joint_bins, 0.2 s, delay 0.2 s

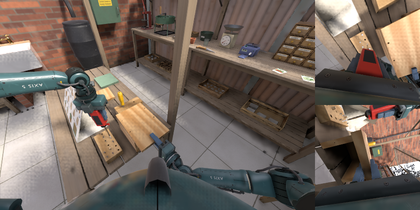R joints 29 33 -89 102 -79 -43 27, 404 24 129, 78 63 0, 0 0 100, 18. L joints 102 54 -114 103 -86 74 -133, 454 271 220, -1 -1 -100, 1 -100 1, 42. Torso joints 481. Base. Head 0 44. Camera 112 0 633, 72 0 -70, 0 -100 0

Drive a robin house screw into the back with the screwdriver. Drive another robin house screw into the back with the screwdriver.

128 128 128 128 128 128 128 0 131 129 130 128 130 132 128 74 128 128 128 128 128 128
